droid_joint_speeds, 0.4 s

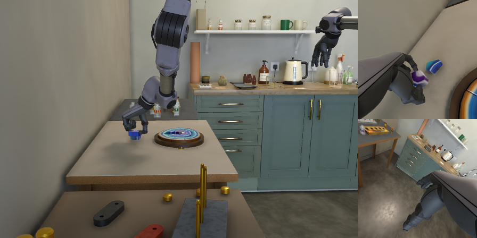R joints -32 43 136 16 -63 34, 344 -358 303, 0 0 -100, 100 0 0, 96, tips 15 -12 123, 26 105 124, 5 106 125, -16 106 122, -40 102 103. L joints -39 16 85 -37 -41 103, 153 460 35, 0 0 -100, -43 -90 0, 20, tips 15 -22 108, 23 -71 109, 5 -44 67, -11 -40 59, -27 -37 54. Torso joints 742. Base. Camera -1198 334 375, 98 -4 -20, -4 -100 0

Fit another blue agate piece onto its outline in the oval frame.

[0.00, 0.00, 0.00, 0.00, 0.00, 0.00, 0.00, 0.000, 0.000, 0.000, 0.000, 0.000, 0.000, 0.000, 0.000, 0.000, 0.000, 0.000, 0.000, 0.000, 0.000, 0.000, -0.15, -0.11, 0.24, -0.10, 0.58, -0.96, 0.94, 0.000, 0.000, 0.000, 0.000, 0.000, 0.000, 0.000, -0.003, -0.005, 0.000, -0.002, -0.005, 0.000, -0.002, -0.003, 0.000, 0.000, 0.000, 0.000]
